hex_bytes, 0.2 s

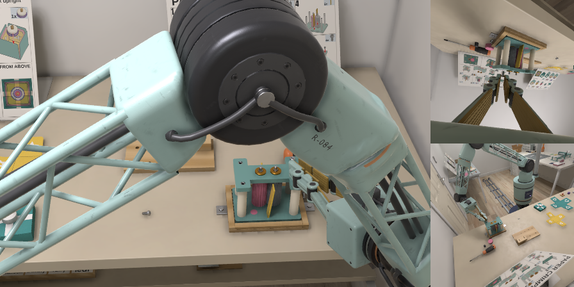R 159 729 811, -41 23 88, -91 0 -42, 9. Base. Camera 869, 0 63 77, 100 0 0

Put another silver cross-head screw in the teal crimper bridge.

800800800800800800FF9800800800
